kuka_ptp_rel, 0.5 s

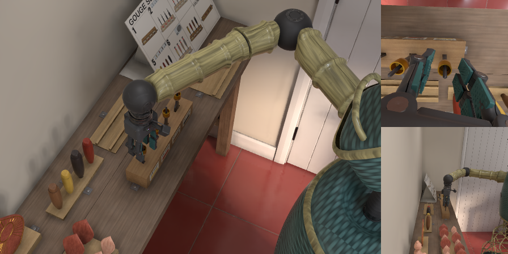R joints 88 22 90 104 88 89 -104, 664 92 138, 0 0 -100, -12 99 0, 44. Torso joints 621. Base. Camera -61 630 1497, 41 -41 -81, -68 -74 3

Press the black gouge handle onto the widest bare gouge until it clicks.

PTP_REL {A1 2.35, A2 -0.54, A3 1.20, A4 -0.64, A5 2.62, A6 1.48, A7 -0.10}
